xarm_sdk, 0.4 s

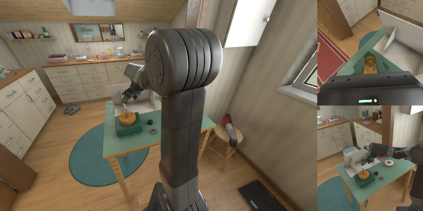R 419 415 241, 10 69 -72, 99 -14 0, 31. Base. Camera -86 30 613, 78 26 -57, 32 -95 0
arm.set_servo_cartesian([419.1, 414.6, 240.8, -179.9, -44.1, 81.8])
arm.set_gripper_position(236)
base.move(0.0, 0.0, 0.0)

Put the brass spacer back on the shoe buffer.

arm.set_servo_cartesian([412.4, 418.6, 229.2, -180.0, -44.2, 83.0])
arm.set_gripper_position(0)
base.move(0.1, -0.2, 0.0)
